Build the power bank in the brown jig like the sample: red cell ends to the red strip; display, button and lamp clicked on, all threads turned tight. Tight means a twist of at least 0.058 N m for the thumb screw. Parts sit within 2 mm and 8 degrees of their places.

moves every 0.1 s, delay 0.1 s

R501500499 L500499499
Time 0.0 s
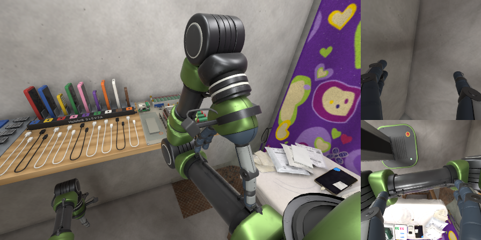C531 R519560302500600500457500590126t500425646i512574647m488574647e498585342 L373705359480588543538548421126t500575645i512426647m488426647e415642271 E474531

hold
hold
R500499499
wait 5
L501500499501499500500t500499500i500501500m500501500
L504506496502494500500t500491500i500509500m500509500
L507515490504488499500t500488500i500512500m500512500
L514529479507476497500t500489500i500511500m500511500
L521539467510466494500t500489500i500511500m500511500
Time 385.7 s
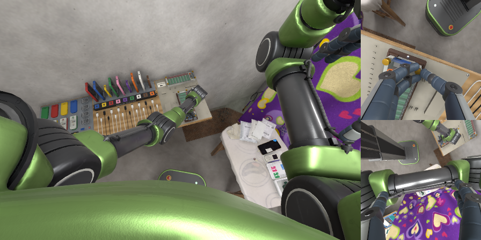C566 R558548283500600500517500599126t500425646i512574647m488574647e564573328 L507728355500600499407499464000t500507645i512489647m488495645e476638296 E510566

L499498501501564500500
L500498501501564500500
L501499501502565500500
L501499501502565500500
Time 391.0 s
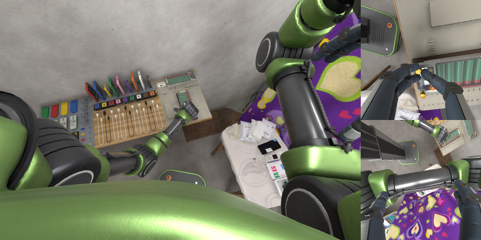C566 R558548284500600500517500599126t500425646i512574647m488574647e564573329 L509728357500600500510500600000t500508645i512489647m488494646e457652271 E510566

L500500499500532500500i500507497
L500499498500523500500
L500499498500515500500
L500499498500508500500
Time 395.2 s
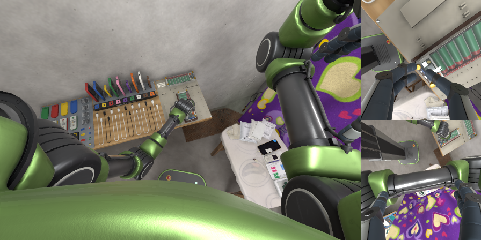C566 R558548284500600500517500599126t500425646i512574647m488574647e565573333 L509723358500600500542500591015t500517645i512484647m488485647e455652274 E510566

B529500500
B519500500
hold
hold
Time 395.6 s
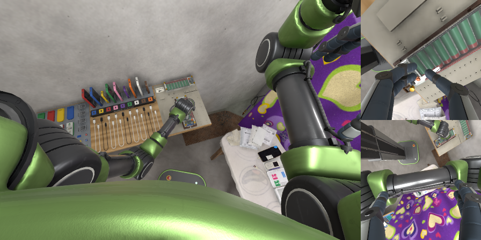C567 R558548283500600499517502599126t500425646i512574647m488574647e563572324 L508724355500600499542501591015t500517645i512484647m488485647e454652265 E510566

hold
hold
hold
L501503507499500500500
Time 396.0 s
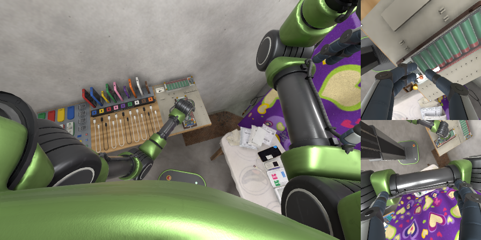C566 R558548284500600501517499599126t500425646i512574647m488574647e565573331 L509723358500600501542499591015t500517645i512484647m488485647e455653272 E510566

hold
hold
hold
hold
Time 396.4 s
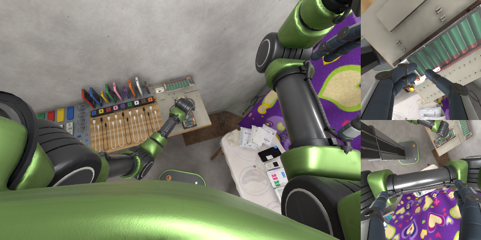C567 R558548284500600499517501599126t500425646i512574647m488574647e564573327 L509723356500600499542501591015t500517645i512484647m488485647e454652268 E510566

hold
hold
L501500500500489500500
L502500500500476500500
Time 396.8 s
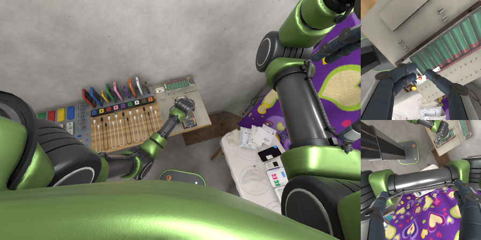C566 R558548284500600500517500599126t500425646i512574647m488574647e564573329 L509723357500600500542500591015t500517645i512484647m488485647e455652270 E510566

L503500498500460500500
L504499496500450500500
L504498495500440501500
L505498496501433501500
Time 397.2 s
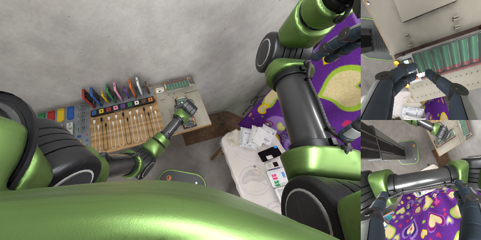C566 R558548283500600500517500599126t500425646i512574647m488574647e564573328 L510723355500600499498501600015t500517645i512484647m488485647e459651271 E510566

L506498496501428501500
L506498497501426501500
L506498497501426501500
L505498496500426501500
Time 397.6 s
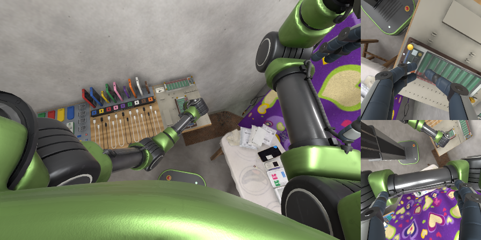C566 R558548284500600500517500599126t500425646i512574647m488574647e564573329 L512723355501600500424501566015t500517645i512484647m488485647e470646282 E510566

L504498495501426497500
L504498494504426493500
L503499493507427488500
L502499493508427484500
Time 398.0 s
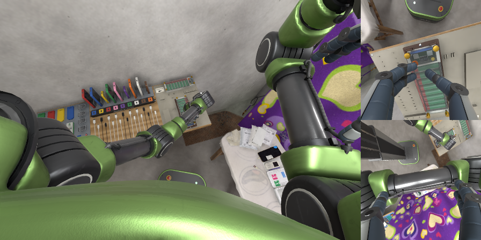C566 R558548283500600500517500599126t500425646i512574647m488574647e564573328 L514723353504600505401505485015t500517645i512484647m488485647e474642289 E510566

L502499494505427484500
L503498495499427485500
L504498496492427490500
L505498497485427495500
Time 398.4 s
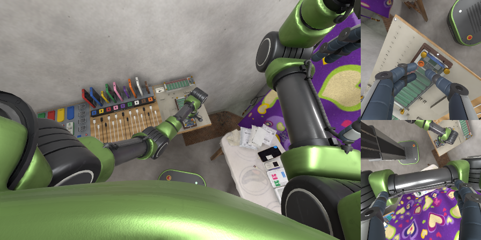C566 R558548283500600500517500599126t500425646i512574647m488574647e564573329 L515723352512598517449521417015t500517645i512484647m488485647e469644289 E510566

L506499497482427500500
L506498497482426503500
L505499495486426503500
L504498495491426501500
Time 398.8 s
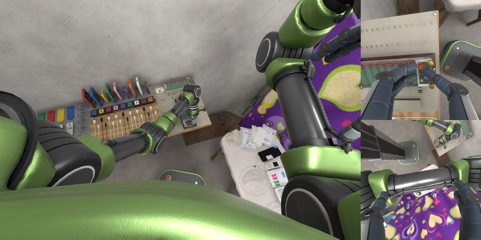C566 R558548283500600500517500599126t500425646i512574647m488574647e564573328 L517723351502600505531504405015t500517645i512484647m488485647e467643293 E510566

L504499493496427500500
L504498493499426499500
L505498494500426499500
L505498494501426499500
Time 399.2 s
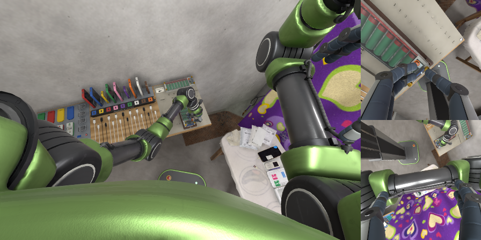C566 R558548283500600500517500599126t500425646i512574647m488574647e564573328 L519722349499600500592501462015t500517645i512484647m488485647e460649281 E510566

L505499495501429499500
L505500495501434499500
L505501496501443499500
L504502497501457499500
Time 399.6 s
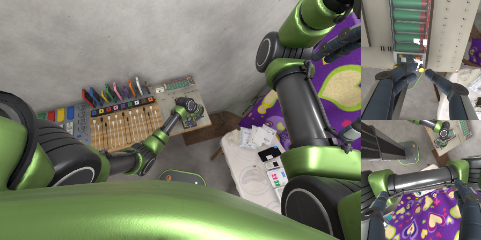C566 R558548284500600500517500599126t500425646i512574647m488574647e564573329 L520722348499600499591501542015t500517645i512484647m488485647e456652270 E510566

L503503498501471499500
L501503498501485500500
hold
hold
